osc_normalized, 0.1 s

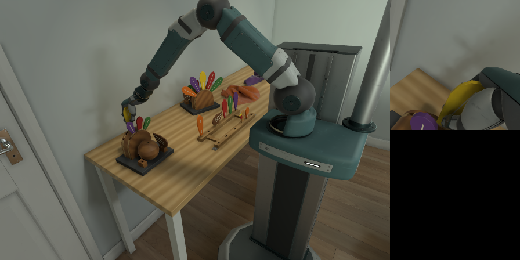R 229 -630 171, 18 -5 -98, 1 -100 5, 2, tips 15 38 124, 24 55 125, 7 55 125. Base. Camera 730 188 653, -65 -56 -52, -63 78 -7

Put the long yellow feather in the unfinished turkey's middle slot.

[0.000, 0.000, 0.000, 0.000, 0.000, 0.000, 0.86, 0.000, -0.015, 0.001, 0.001, 0.013, 0.001, 0.001, 0.014, 0.001, 0.000, 0.000, 0.000]
